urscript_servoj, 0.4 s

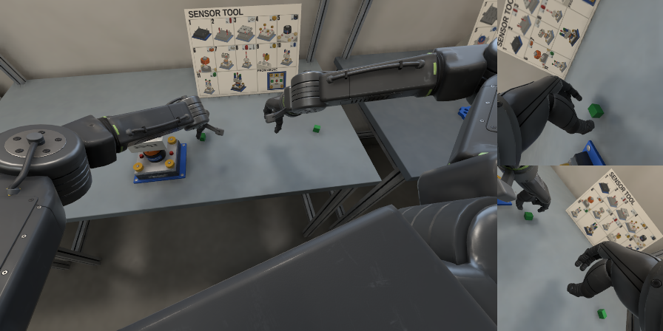R joints 106 67 -125 124 46 -55 75, 489 -263 132, 0 0 -100, 100 -1 0, 33, tips 12 16 105, 19 62 106, 5 62 106, -8 33 56, -18 33 50. L joints 82 -2 -113 60 52 -48 50, 630 -66 47, 14 24 -96, -86 51 0, 28, tips 13 -12 105, 13 -68 106, 5 -37 62, -8 -34 55, -18 -33 50. Torso joints 746. Base. Head -23 57. Camera 119 -29 582, 50 -21 -84, -39 -92 0
servoj([1.8573, 1.1670, -2.1737, 2.1602, 0.8043, -0.9530, 1.3095]) # right
rq_move(149) # right
set_thumb([0.012, 0.016, 0.105]) # right
set_index([0.019, 0.062, 0.106]) # right
set_middle([0.005, 0.062, 0.106]) # right
set_ring([-0.008, 0.033, 0.056]) # right
set_little([-0.018, 0.033, 0.050]) # right
servoj([1.4370, -0.0272, -1.9669, 1.0407, 0.9056, -0.8371, 0.8764]) # left
rq_move(168) # left
set_thumb([0.013, -0.012, 0.105]) # left
set_index([0.013, -0.068, 0.106]) # left
set_middle([0.005, -0.037, 0.062]) # left
set_ring([-0.008, -0.034, 0.055]) # left
set_little([-0.018, -0.033, 0.050]) # left
set_torso([0.746])
set_base([0.000, 0.000, 0.0000])
set_head([-0.3986, 0.9984])

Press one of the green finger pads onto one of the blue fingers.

servoj([1.8587, 1.1674, -2.1733, 2.1606, 0.8061, -0.9536, 1.3084]) # right
set_index([0.019, 0.063, 0.106]) # right
set_ring([-0.009, 0.034, 0.055]) # right
set_little([-0.018, 0.033, 0.049]) # right
servoj([1.3298, -0.0359, -1.8847, 0.9681, 0.8036, -0.8338, 0.8335]) # left
rq_move(182) # left
set_thumb([0.013, -0.017, 0.104]) # left
set_index([0.013, -0.064, 0.106]) # left
set_middle([0.006, -0.037, 0.062]) # left
set_ring([-0.009, -0.034, 0.056]) # left
set_base([0.000, 0.000, 0.0001])
